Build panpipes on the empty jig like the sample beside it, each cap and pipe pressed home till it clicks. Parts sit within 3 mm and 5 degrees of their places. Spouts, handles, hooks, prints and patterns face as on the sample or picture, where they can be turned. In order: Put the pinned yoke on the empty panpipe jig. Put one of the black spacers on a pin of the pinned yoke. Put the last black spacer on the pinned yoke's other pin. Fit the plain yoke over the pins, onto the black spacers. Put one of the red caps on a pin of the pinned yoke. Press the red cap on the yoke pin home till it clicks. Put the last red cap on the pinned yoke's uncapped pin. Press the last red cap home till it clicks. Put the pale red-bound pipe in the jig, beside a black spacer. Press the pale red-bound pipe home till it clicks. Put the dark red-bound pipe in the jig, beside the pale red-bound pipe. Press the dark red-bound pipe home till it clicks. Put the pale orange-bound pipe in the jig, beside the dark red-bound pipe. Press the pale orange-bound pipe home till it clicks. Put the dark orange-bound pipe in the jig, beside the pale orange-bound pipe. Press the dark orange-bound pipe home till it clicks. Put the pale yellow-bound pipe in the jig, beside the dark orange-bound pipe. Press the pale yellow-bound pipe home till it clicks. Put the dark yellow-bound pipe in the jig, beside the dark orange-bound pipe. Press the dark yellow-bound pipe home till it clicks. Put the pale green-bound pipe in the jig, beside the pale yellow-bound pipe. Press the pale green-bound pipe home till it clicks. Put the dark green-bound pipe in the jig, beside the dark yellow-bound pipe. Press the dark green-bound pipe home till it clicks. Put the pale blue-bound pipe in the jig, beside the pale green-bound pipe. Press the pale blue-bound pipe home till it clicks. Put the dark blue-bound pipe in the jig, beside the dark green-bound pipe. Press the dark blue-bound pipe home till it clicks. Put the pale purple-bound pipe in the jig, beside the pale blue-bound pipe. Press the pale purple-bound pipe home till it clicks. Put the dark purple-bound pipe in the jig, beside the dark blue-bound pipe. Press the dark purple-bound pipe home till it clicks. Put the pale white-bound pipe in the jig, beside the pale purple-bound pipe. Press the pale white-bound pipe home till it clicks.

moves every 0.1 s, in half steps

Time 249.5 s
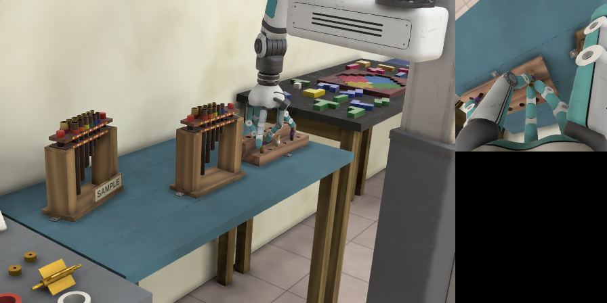C520 R533637647500600500412500548010t500488647i612463630m508511647r492511647l388463630e550479614

Rt500507495i499500501m496495496r504495496l501500501
Rt500512492i496501504m493491493r506491493l504501504
R502498500t500513492i493502506m493491493r507491494l507502506
Ri493503506m492490493r507491494l507503506
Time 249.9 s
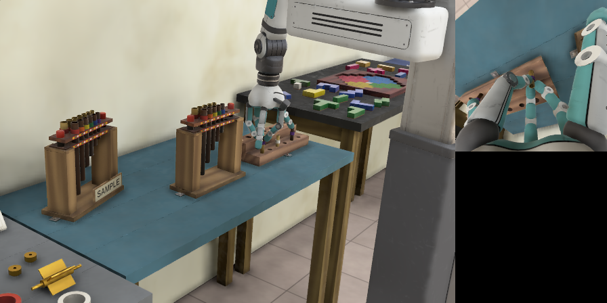C520 R533637647500600500412500548006t500490645i608465634m507510646r493509645l392465634e550479614

R502494498t500513493i494502505r508491494l506502505
R500480498i494502505l506502505
R500460498t500513492i494502504m492489492l506502504
R497432495
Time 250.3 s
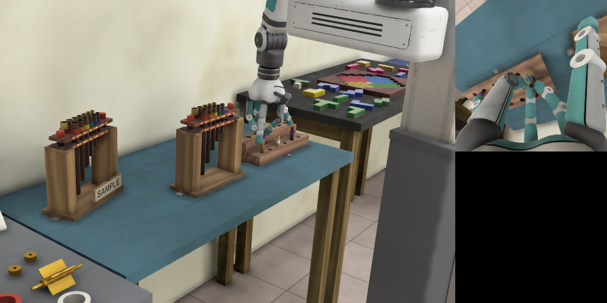C520 R533631647499600500412499548006t500491646i600467640m508510646r493509646l400467640e550475613

R490412490
R479408477t500512492i496501502r508492493l504501502
R467412466i495502503m491490492l505502503
R461412463
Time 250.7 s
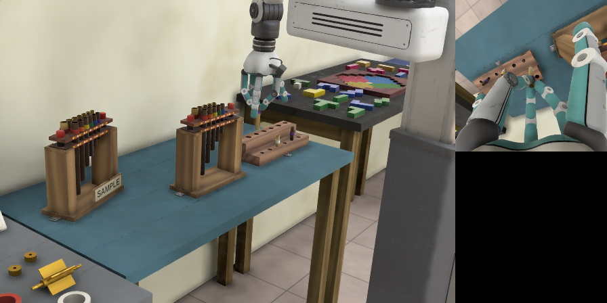C520 R527611641499600501412499548006t500491646i596469642m507510646r493509646l404469642e550458604

R461412463i495502503m491489492r509492493l505502503
R464412461
R464412461
R461414463
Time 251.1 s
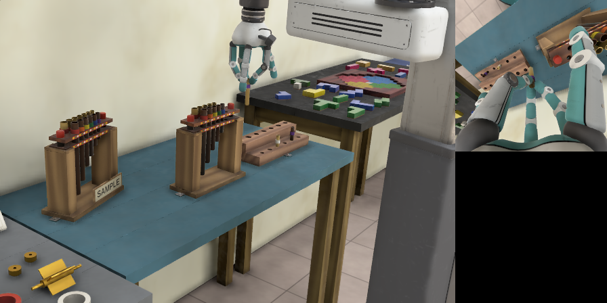C520 R520594634500600501412499548006t500491646i592470644m507510646r493509646l408470644e549443591

R460418460
R451434452
R443460444
R443504444
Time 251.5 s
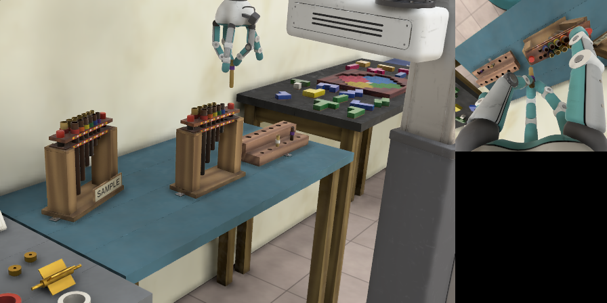C520 R507580622500600501412499548006t500491646i592470644m507510646r493509646l408470644e548434579

R449542452
R470552471
R489542487
R501522496
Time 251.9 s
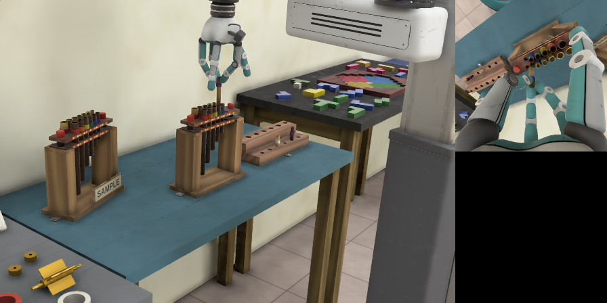C520 R501591616500600500412500548006t500491646i592470644m507510646r493509646l408470644e540440580

hold
hold
Ri499500500m490489492l501500500
hold
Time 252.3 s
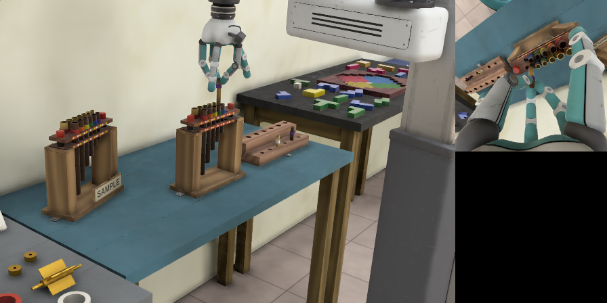C520 R501591616500600500412500548006t500491646i591471645m507510646r493509646l409471645e540440580

R500502498
R501506496t500511493i498500501m490489491r510493493l502500501
R501508494
R501508494
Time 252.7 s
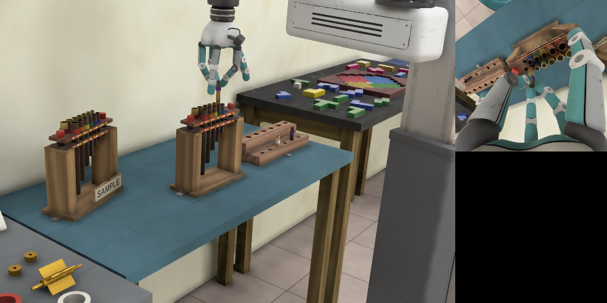C520 R501592615500600500412500548006t500491646i589471645m507510646r493509645l411471645e539441581

R501508496
R502510500
R502510500
R504510501
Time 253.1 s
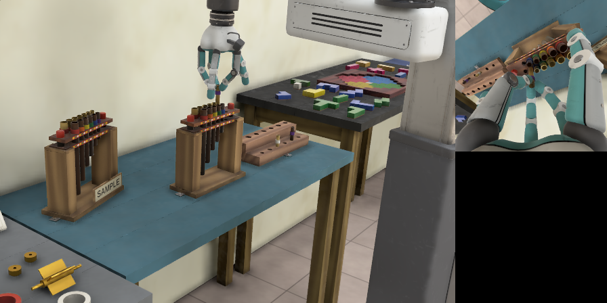C520 R501595615500600500412500548006t500491646i589471645m507510646r493509645l411471645e538443581

R502506500
hold
R502498498
hold
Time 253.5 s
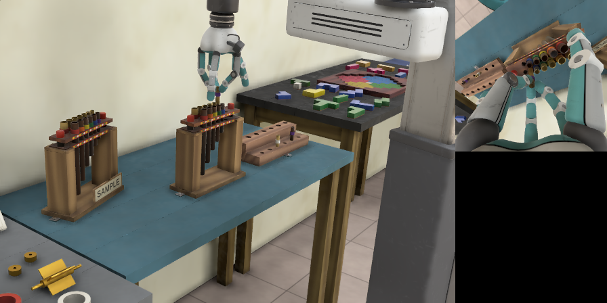C520 R501596615500600500412500548006t500491646i589471646m507510646r493509645l411471646e537444582

hold
R504506501
R504518501
R504526501
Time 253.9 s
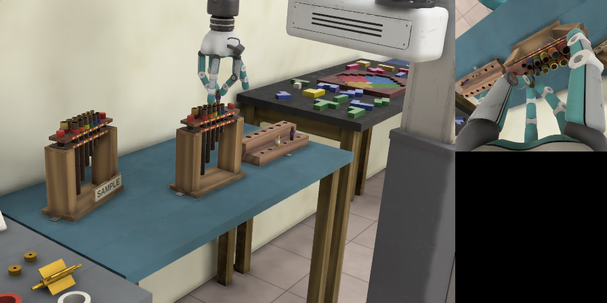C520 R501599615500600500412500548006t500491646i589471646m507510646r493509645l411471646e537445583

R504526501r509493494
R502518500t500505497m495495496r504497497
R502508498t500499500m500500501r501500500
R502502498m500501500r500501500
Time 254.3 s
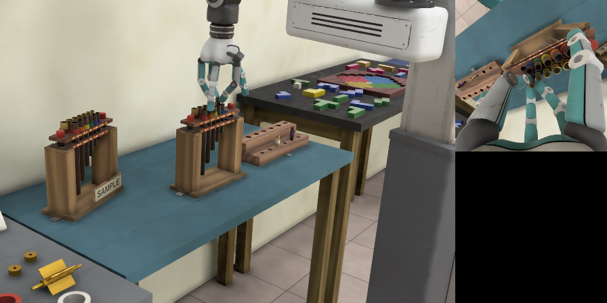C520 R501602615500600500412500548008t500489646i589471646m508510647r493510646l411471646e535448584

Rm500501500r500501500
Rt500500499m501501499
Rt500499499r499501499
Rt500498499m502501499r499502499
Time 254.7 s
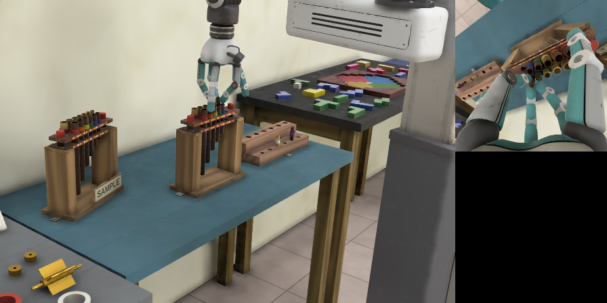C520 R501602615500600500412500548011t500488645i589471646m509512646r492511646l411471646e535448584

Rt500498500m501501500
hold
Rr500500501
R500494502t500495501i509497495m502503500r498502501l491497495
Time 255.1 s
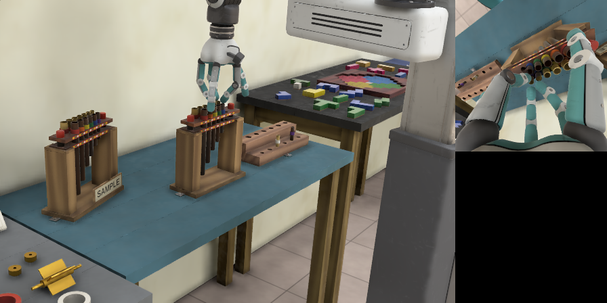C520 R501602615500600500412500548014t500486645i589471645m509513646r491513646l411471645e535448584

R493486505t500491501i513496492m504506500r496505501l487496492
R483482511t500488501i518495489m506509501r494508501l482495489
R469488518t500488501m507510501r493510501
R467498521t500489500i511497491m506509500r493510500l489497491
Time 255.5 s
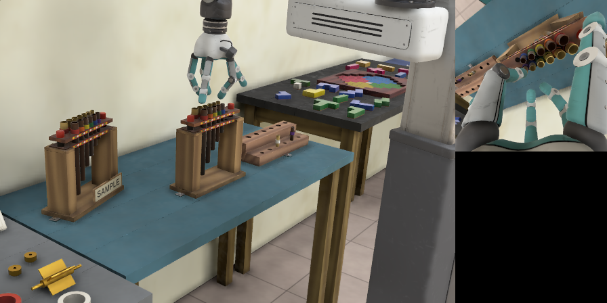C520 R495600618500600500412500548036t500473647i607465634m516521647r485521647l393465634e534448584

R479504512t500493500i506498494r495507500l494498494
R493506505i504499496
R502508500
R504512499
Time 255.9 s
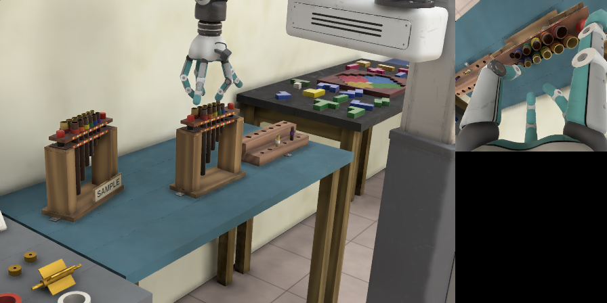C520 R494602619500600500412500548047t500469646i608465634m518526646r481526646l392465634e533451585

R504518499l496499496
R505522497
Rt500497502
R502518500t500495503
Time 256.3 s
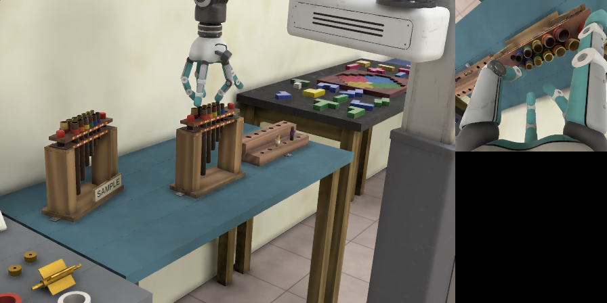C520 R494602619501600499412501548045t500472644i608465634m518526646r481526646l392465634e532452585

Rt500494504l496498497
Rt500493504
R502510500
R500492500t500492505l497499497
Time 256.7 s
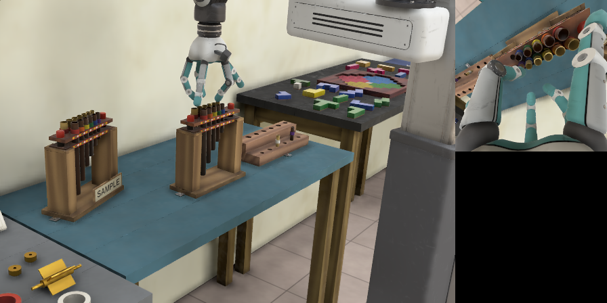C520 R494602619501600499412501548046t500471645i608465634m518526646r481526646l390464631e532452585

R505468505t500497503i505498495m499498500r501498500
R519436515502506502500t500505500m497496500r503495500
R536426531502514502500t500511498m495493500r505492500
R559456548502522502500t500512499m494491500r507491500
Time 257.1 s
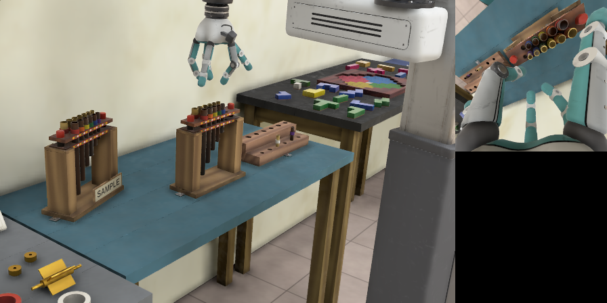C520 R499590624499600500416499554037t500473647i609465632m515521646r484521647l388463629e539444583

R570494561500526500500t500512499m494491500r507491500
R573522566500528500500t500504499i503499497m499498499r502498499
R571538565500528500500t500501500m499500500r501499500
R572544563500526500500t500502500m499498500r501498500
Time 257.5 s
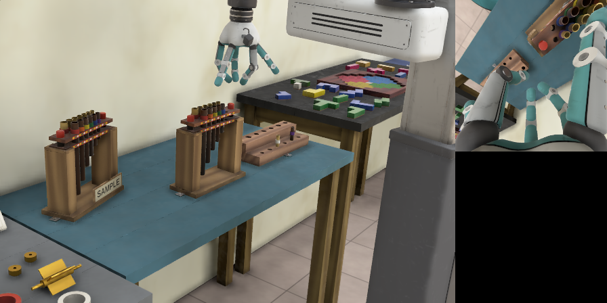C520 R514596639499600500429500571025t500480646i609465632m512517646r488516646l388463629e546446592

R572544563500526498500t500504499m498497499r502497499
R572542563502528498500t500501500m500500501r500499500
R570542563502528500500t500501500m499499500r501499500
R570544563500526500500t500503499m498498499r502498499l501500501
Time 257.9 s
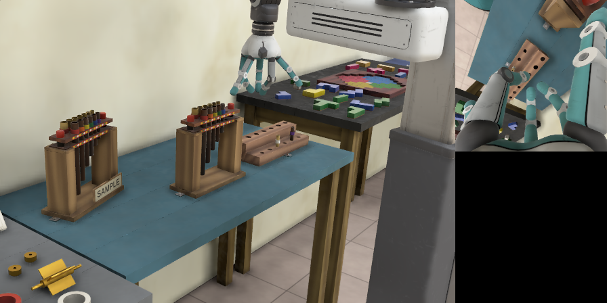C520 R528605651500600500443500582021t500482646i609465632m511516647r489514646l388463629e553455604

R570546561500526500500t500500501m500499500r500500501l499500500
R570544561502526500500t500501499m499499499r501499499
R568544561502526500500t500499501i502499498m500500501r499501501
R568544562502528498500
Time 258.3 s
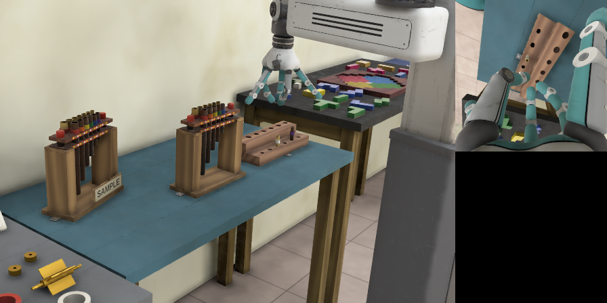C520 R545616667499600500464500593018t500484646i609465633m510514646r490513646l388464630e561466613

R566548560500526498500
R562554553500524500500i504499496
R548556542502520500500
R528550523
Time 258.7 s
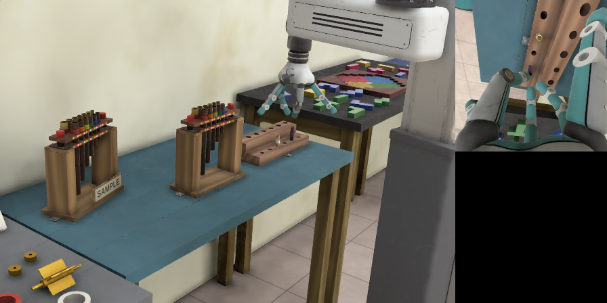C520 R557629678499600500479500598018t500483647i609465632m510514647r490514647l388464630e569481620

R510536508i502499498
R502516500502502500500
hold
Ri504499496
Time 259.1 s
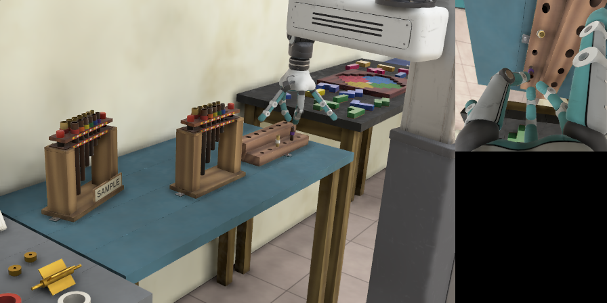C520 R557632679499600500480499598018t500483647i609465633m510514647r490514647l388464630e570486622

R500498498
hold
Ri502499498
R498498498
hold
Ri504499496
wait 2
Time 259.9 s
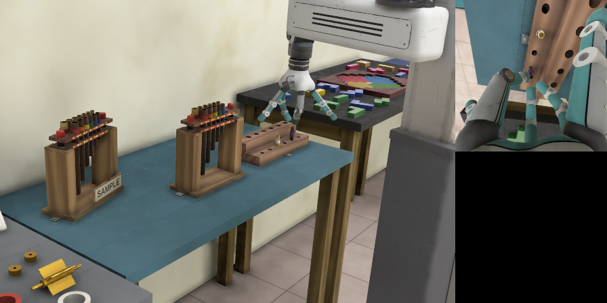C520 R557632678499600500480499598018t500483647i609465632m510514647r490514647l388464630e569485622

R503512497i502499498
R503526497
R503528497
R502524498t500502500i504499496m499498500r501498500
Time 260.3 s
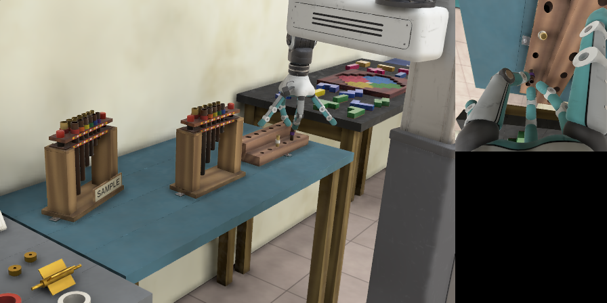C520 R557637678499600500480500598018t500483647i609464633m510514647r490514647l388464630e569489622

R500514498t500505500m497496500r503495500
R500506498t500505500m497496500
Rt500505500m496495500r504495500
Rt500503498i503499497m498497498r502497498
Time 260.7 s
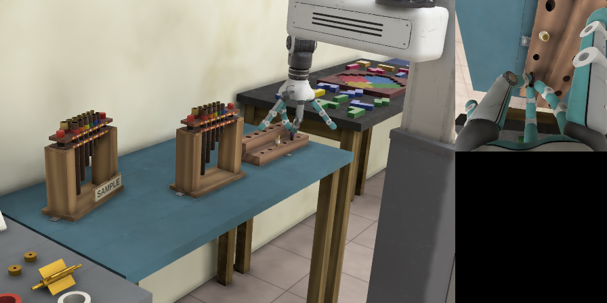C520 R557639678499600500480500598010t500488647i609465632m508511647r492510647l388464630e569492622

Rt500507496i501499499m496494496r505494496l501500501
Rt500511493i498500502m494492493r507492493l504501504
Ri495501504l507502506
Rt500513493i493502505m493491494r507491494l507502506
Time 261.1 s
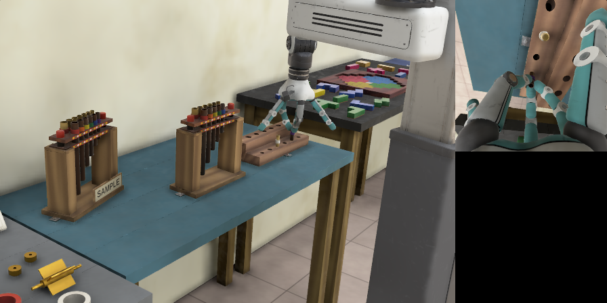C520 R557639678499600500480499598006t500490646i608465634m507509646r494509646l392465633e569491622

R500494500t500514492i494502505m492491493r507490493l506502505
R500478498i494502505m492490493l506502504
R499458496t500513492i494502504
R492432488t500512492i497501502m493490493l503501502
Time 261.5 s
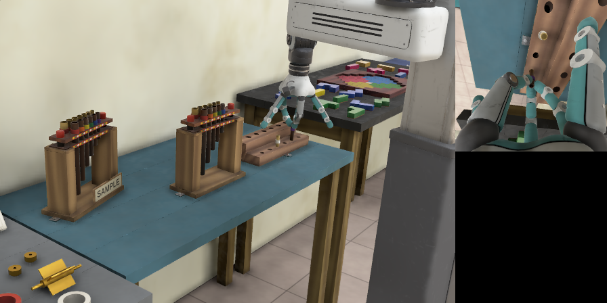C520 R557635678499600501480499598005t500490646i600467640m507509646r494509646l400467639e569487622

R481416475i498501501l505502503
R465420455t500511493i498501501m493491494l506502504
R452434438
R446440430i496501502m493490493l504501502
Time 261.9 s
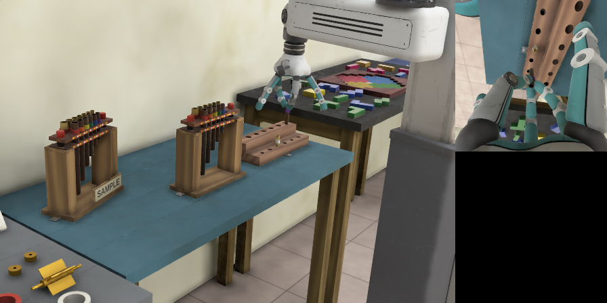C520 R550618669499600501480499598005t500490646i597468642m507509646r494509646l405469643e565469616

R446442430t500512492i496501502
R446442430498500500500
R446442430i496501502r506490493l502501501
R446440430
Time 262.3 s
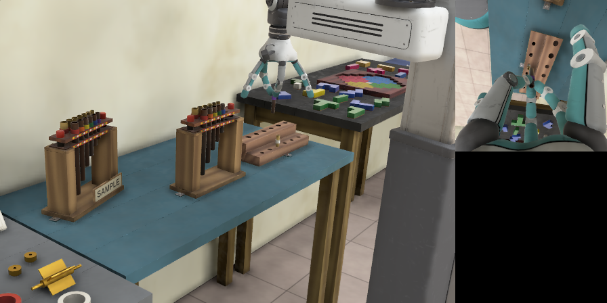C520 R538606654500600501480499598005t500490645i593469643m507509646r494509646l407470644e558455606

R448440431
R448442433t500513492i498501501r507490493l502501501
R448442433
R448440431
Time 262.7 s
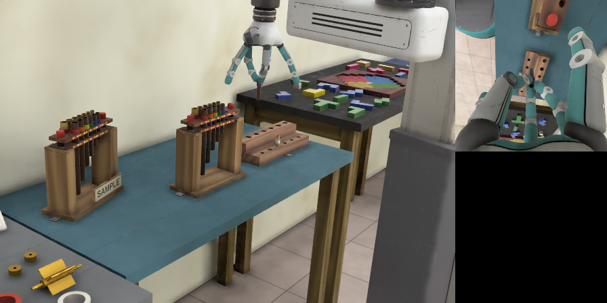C520 R526593638500600501480499598005t500490645i590470645m507509646r494508646l409471645e553442593

R446442430
R445452428
R445466428
R448502433
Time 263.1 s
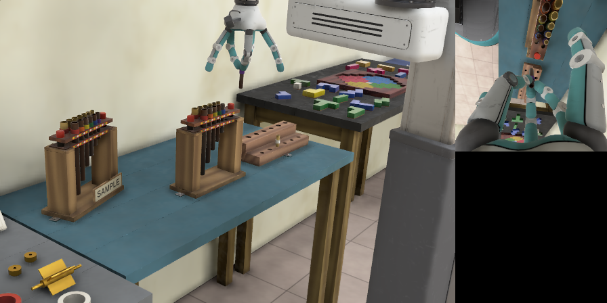C520 R514582622500600501480499598005t500490645i590471645m507509646r494509646l410471645e550434580

R456538443
R473552465
R491544486
R501522496
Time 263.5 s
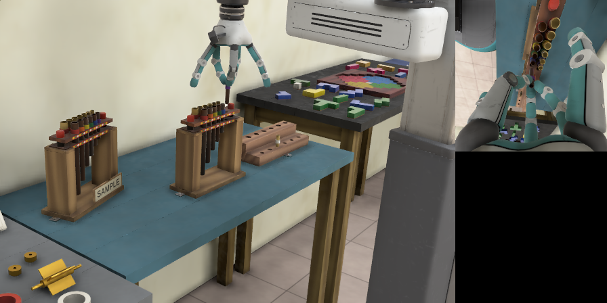C520 R507592614500600500480500598005t500490645i590471645m507509646r494509646l410471645e542439580

hold
R502498498
hold
R502500500
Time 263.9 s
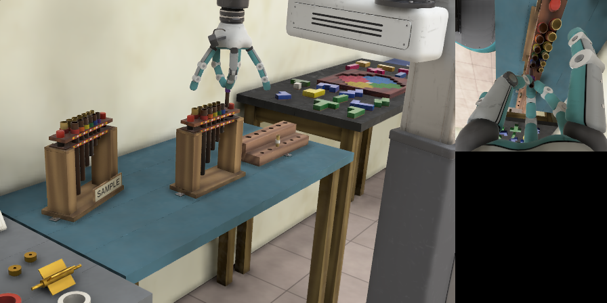C520 R507593614500600500480500598005t500490645i590471645m507509646r494509646l410471645e541440581

R502504500
R502508500
R502508498
R502508498
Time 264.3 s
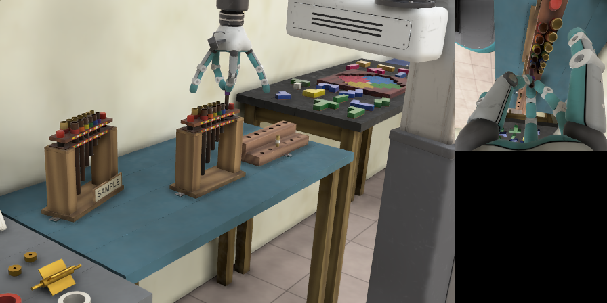C520 R506595614500600500480500598005t500490645i590471645m507509646r494509646l410471645e540441581

R500510498
R500510498
R502510500
R504510501
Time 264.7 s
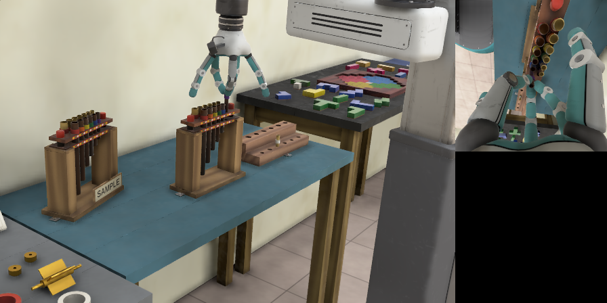C520 R506597614500600500480500598005t500490645i590471645m507509646r494509646l410471645e539443582

R504508501
R502502500
hold
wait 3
R504498501
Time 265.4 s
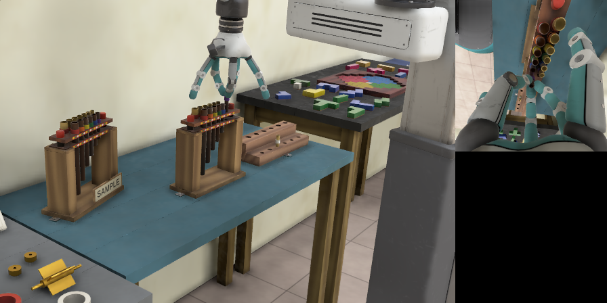C520 R506598614500600500480500598005t500490645i590471645m507509646r494509646l410471645e539443583

hold
hold
R502504498
R502512498
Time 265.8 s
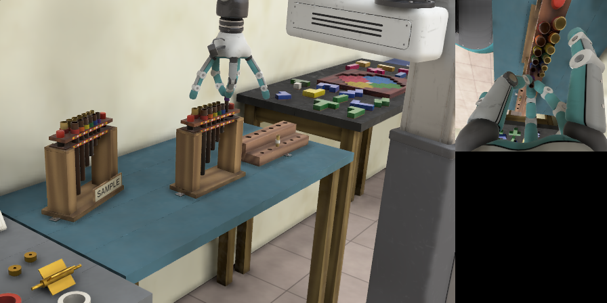C520 R506598614500600500480500598005t500490645i590471645m507509646r494509646l410471645e539444583

R500516498
R500516498t500509495m494492495r505492495l501500500
Rt500503498m498497498r502497498
R502502500t500499500m500501500r500501500l499500500
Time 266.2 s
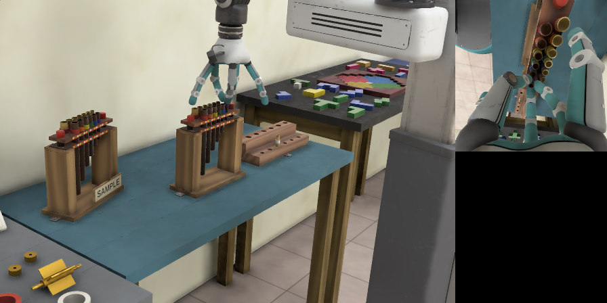C520 R506602613500600500480500598006t500490646i590471645m507509646r493509646l411471645e537446584

Rr500501500l499500500
Rm500501500r500501500
Rt500500499m501501499r499501499
Rt500498499m501502499r499502499
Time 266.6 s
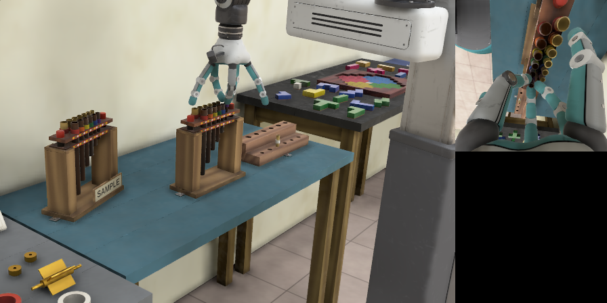C520 R506602614500600500480500598009t500488646i590471645m508511646r492510646l409471645e537446584

Rm501502499
Rm501501500r499501500
Rt500499501i510497494r499501501l490497494
Rt500497501i513496492m501501501r499502501l487496492
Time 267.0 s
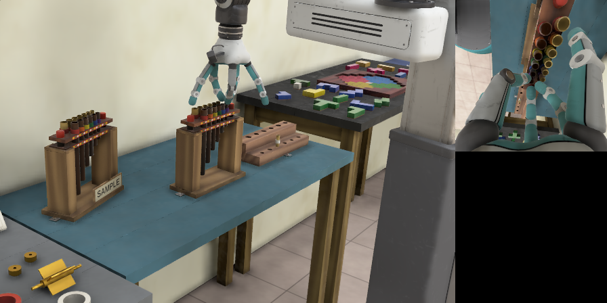C520 R506602614500600500480500598013t500486645i591470644m509512646r491512646l408471644e537446584

R501494504t500494501i513496492m503504501r497505501l487495492
R499486512t500491501i513496491m505507501r495507501l488496491
R498484526t500489500i510497492m506509500r493509500l490496492
R495490540t500488500i508497493m507510500r493510500l495498496
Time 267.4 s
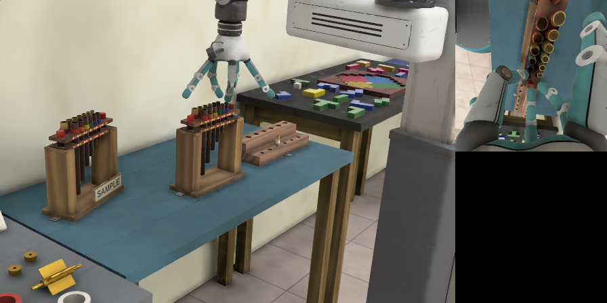C520 R506600616500600500480500598028t500477647i607465634m513518646r487518647l393465635e538446585

R494500538t500491500i505498495m506508500r494508500l493498494
R498504520l496499496
R501508504
R502510500t500499500
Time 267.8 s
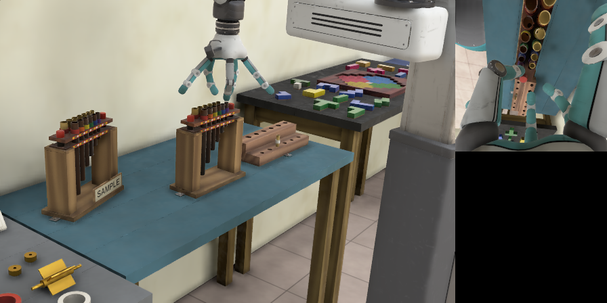C520 R504601622500600500480500598046t500469646i612463629m518525646r482525647l389464631e538448587

R502514498l497499497
R503518497
R503520497t500498501
R502518500t500497502
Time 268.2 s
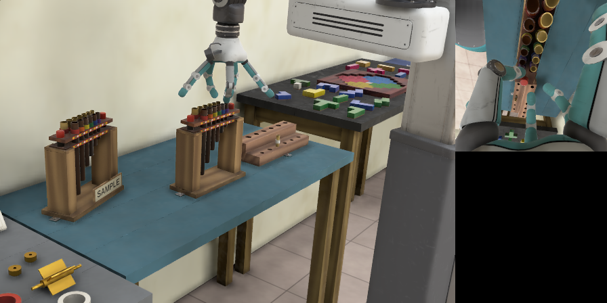C520 R505602621500600499480501598046t500471644i612463629m519526646r481526647l389464631e537450588

Rt500495503
Rt500495504
Rt500494504
R502504502t500494505
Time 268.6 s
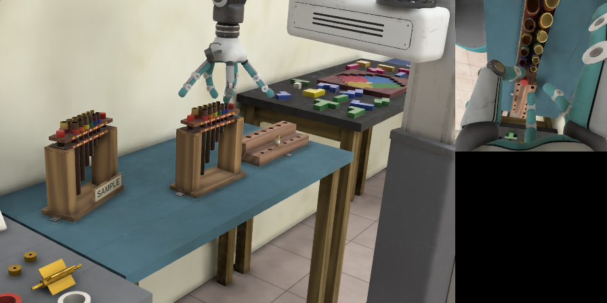C520 R505603621500600498480502598046t500471644i612463629m519526646r481526647l389464631e537450588

R501486504t500492504r500499500l499499498
R510458510504496501500t500499502m498497500r502497500
R524428520504490501500t500507499m496494500r505494500
R545434537502480500500t500512498m494492500r506492500
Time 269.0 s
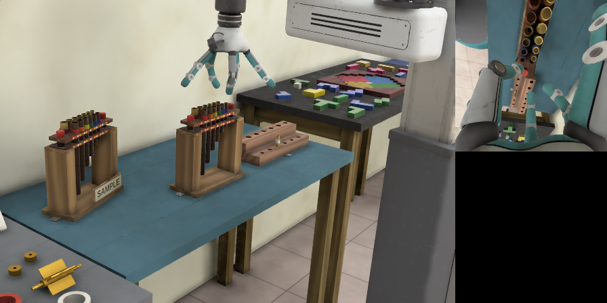C520 R506594624500600500476500597044t500468648i612463629m517524647r483523647l391464633e542443586

R563468555500472500500t500513499m493491500r507490500
R569510567500468500500m497496500r503495500l496499496
R567538566500468500500m497496500r504495500
R564552564502468498500t500501499m499499499r501498499
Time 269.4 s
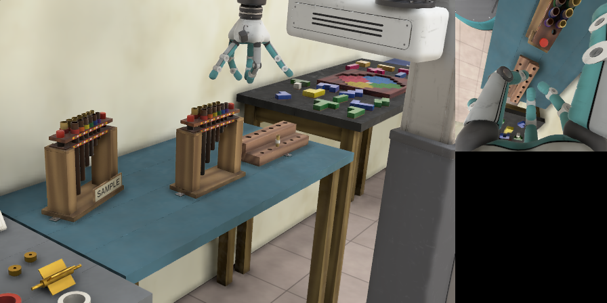C520 R520594637499600499455500589024t500480647i612463629m512517647r488516647l391464633e550444593

R564554562502470498500t500505497i499501501m497495498r504495497l497499497
R564556560500470500500t500502500i501500500m499499500r501499500l496499496
R562560559500470500500t500502499i500500501m499499499r502498499
R558568554502474500500t500506497i497501503m497496497r504495497l498500498
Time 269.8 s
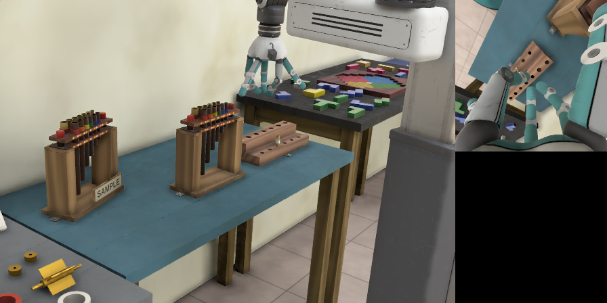C520 R534607651500600499435500576017t500483646i613463629m510514646r491513646l391465633e555456605

R549578546502478500500t500512493i494502505m493491494r507490493l502501501
R540584540502480500500t500510495i492503507m494492496r506492495l504501504
R537586537502482498500i494502505l505501504
R529574527502486498500t500501500i496501503m497498499r502499499l503501502
